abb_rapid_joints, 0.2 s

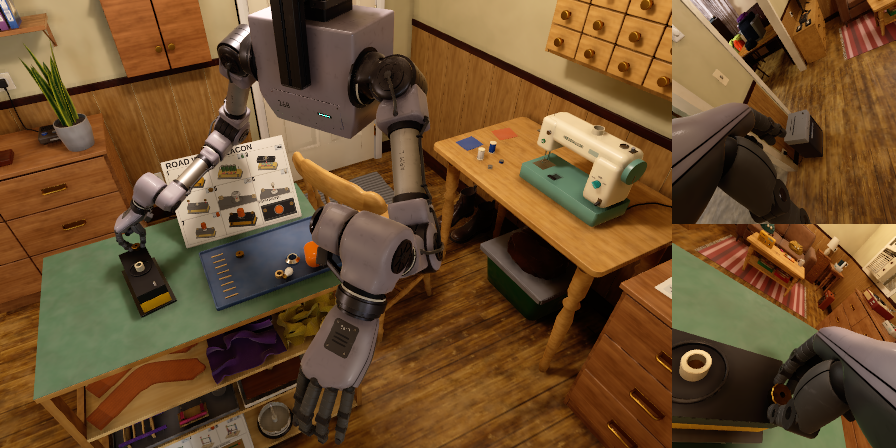R joints -17 31 93 -1 -52 60, 370 -520 99, 0 1 -100, 72 -69 -1, 19, tips 15 29 124, 22 64 126, 5 63 125, -12 43 56, -28 40 51. L joints 41 28 99 29 -102 5, 592 424 470, 0 0 -100, -100 0 0, 96, tips 15 12 123, 26 -105 124, 5 -106 125, -16 -106 122, -40 -102 103. Torso joints 735. Base. Camera 840 642 1050, -61 -46 -65, -57 82 -5
T_ROB_R: MoveAbsJ [-17.2,31.0,92.9,-1.3,-52.1,60.2], vmax, fine, tool0;
T_ROB_R: g_MoveTo 19.0;
T_ROB_R: Set_thumb [14.6,29.3,124.2];
T_ROB_R: Set_index [22.0,63.9,125.5];
T_ROB_R: Set_middle [5.0,62.8,125.3];
T_ROB_R: Set_ring [-11.8,42.8,55.6];
T_ROB_R: Set_little [-27.7,40.1,50.7];
T_ROB_L: MoveAbsJ [40.6,28.4,99.3,29.0,-101.7,4.5], vmax, fine, tool0;
T_ROB_L: g_MoveTo 96.0;
T_ROB_L: Set_thumb [15.0,12.0,123.1];
T_ROB_L: Set_index [25.9,-105.4,124.4];
T_ROB_L: Set_middle [5.0,-106.2,125.3];
T_ROB_L: Set_ring [-16.1,-106.3,121.7];
T_ROB_L: Set_little [-39.7,-102.0,103.2];
Set_torso [734.7];
Set_base [0.0,0.0,0.0];

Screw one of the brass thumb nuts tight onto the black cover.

T_ROB_R: MoveAbsJ [-8.9,23.6,88.2,-13.4,-70.6,81.5], vmax, fine, tool0;
T_ROB_R: g_MoveTo 4.0;
T_ROB_R: Set_thumb [17.5,49.2,117.3];
T_ROB_R: Set_index [21.0,52.0,121.7];
T_ROB_R: Set_middle [5.0,54.6,122.1];
T_ROB_R: Set_ring [-11.6,42.8,55.7];
T_ROB_R: Set_little [-27.5,40.0,50.8];
T_ROB_L: MoveAbsJ [40.7,28.3,99.3,28.9,-101.8,4.5], vmax, fine, tool0;
